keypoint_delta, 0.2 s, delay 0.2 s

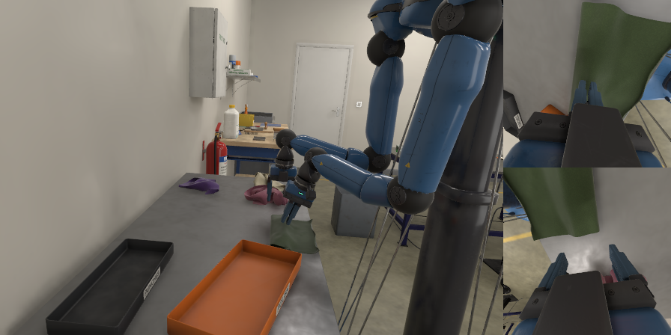R 133 397 1124, 0 100 0, -100 0 8, 80. L 138 416 975, -34 94 3, 94 34 -7, 8. Base. Camera 469, 1 24 97, 100 -5 0

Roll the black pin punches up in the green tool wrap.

R500500500500500500500500500 L498505500504501499496498500 B500500500
